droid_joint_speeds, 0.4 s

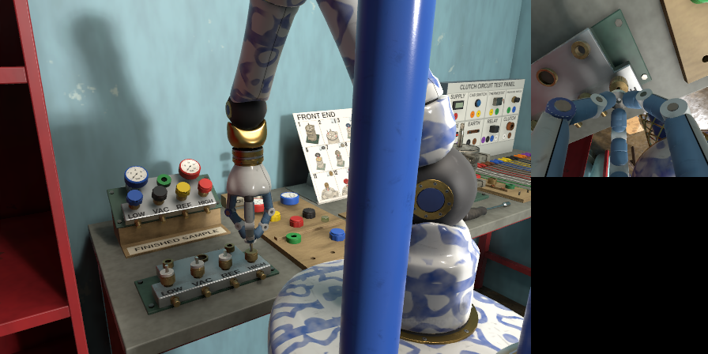R joints -56 20 -36 128 19 37 143, 377 137 76, 0 -1 -100, -73 -68 1, 10, tips 0 -13 145, 11 6 145, -12 6 145. Torso joints 514. Base. Camera -306 328 407, 91 -30 -29, -31 -95 -1

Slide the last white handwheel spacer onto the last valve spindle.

[0.02, 0.04, 0.03, 0.01, 0.04, -0.04, -0.03, 1.00, 0.000, 0.000, 0.000, 0.000, 0.000, 0.000, 0.000, 0.000, 0.000, 0.000, 0.000, 0.000, 0.000]
